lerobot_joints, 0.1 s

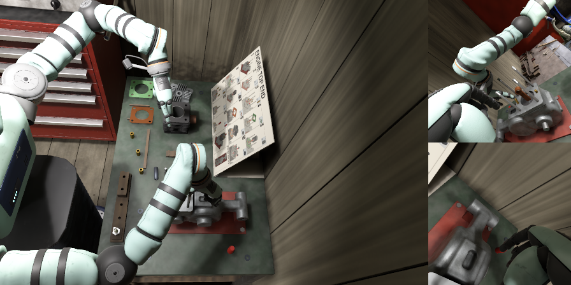R joints 91 20 -49 70 98 -137 121, 597 -16 956, -25 -5 -97, 93 -30 -22, 49, tips 13 -3 104, 13 81 105, 5 36 62. L joints 75 85 -39 113 139 -70 -1, 474 187 1082, 8 -19 -98, -37 91 -21, 49, tips 13 3 105, 12 -81 106, 5 -37 62. Torso joints 189. Base. Camera 512 -331 1797, 12 51 -85, 99 -2 13
{"right_j1.pos": 90.5, "right_j2.pos": 20.4, "right_j3.pos": -49.4, "right_j4.pos": 70.0, "right_j5.pos": 97.7, "right_j6.pos": -137.0, "right_j7.pos": 120.7, "right_grip.pos": 61, "right_thumb_x.pos": 12.9, "right_thumb_y.pos": -2.7, "right_thumb_z.pos": 104.3, "right_index_x.pos": 12.8, "right_index_y.pos": 81.5, "right_index_z.pos": 105.1, "right_middle_x.pos": 5.4, "right_middle_y.pos": 36.3, "right_middle_z.pos": 62.3, "left_j1.pos": 74.8, "left_j2.pos": 84.9, "left_j3.pos": -38.7, "left_j4.pos": 112.9, "left_j5.pos": 139.2, "left_j6.pos": -70.1, "left_j7.pos": -1.5, "left_grip.pos": 61, "left_thumb_x.pos": 13.1, "left_thumb_y.pos": 2.7, "left_thumb_z.pos": 104.9, "left_index_x.pos": 12.3, "left_index_y.pos": -81.2, "left_index_z.pos": 105.6, "left_middle_x.pos": 5.0, "left_middle_y.pos": -36.8, "left_middle_z.pos": 62.0, "t1.pos": 189.3, "forward.pos": 0.0, "left.pos": 0.0, "turn_left.pos": 0.0}

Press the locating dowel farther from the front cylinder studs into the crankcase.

{"right_j1.pos": 89.4, "right_j2.pos": 22.3, "right_j3.pos": -49.9, "right_j4.pos": 73.3, "right_j5.pos": 99.3, "right_j6.pos": -137.9, "right_j7.pos": 122.5, "right_grip.pos": 62, "right_thumb_x.pos": 12.9, "right_thumb_y.pos": -3.3, "right_thumb_z.pos": 103.8, "right_index_x.pos": 12.8, "right_index_y.pos": 81.7, "right_index_z.pos": 105.0, "right_middle_x.pos": 5.4, "right_middle_y.pos": 36.3, "right_middle_z.pos": 62.4, "left_j1.pos": 74.8, "left_j2.pos": 84.9, "left_j3.pos": -38.7, "left_j4.pos": 112.9, "left_j5.pos": 139.2, "left_j6.pos": -70.1, "left_j7.pos": -1.5, "left_grip.pos": 61, "left_thumb_x.pos": 12.4, "left_thumb_y.pos": 3.0, "left_thumb_z.pos": 105.0, "left_index_x.pos": 12.4, "left_index_y.pos": -81.1, "left_index_z.pos": 105.6, "left_middle_x.pos": 5.0, "left_middle_y.pos": -36.9, "left_middle_z.pos": 61.9, "t1.pos": 189.3, "forward.pos": -0.1, "left.pos": 0.1, "turn_left.pos": 0.0}
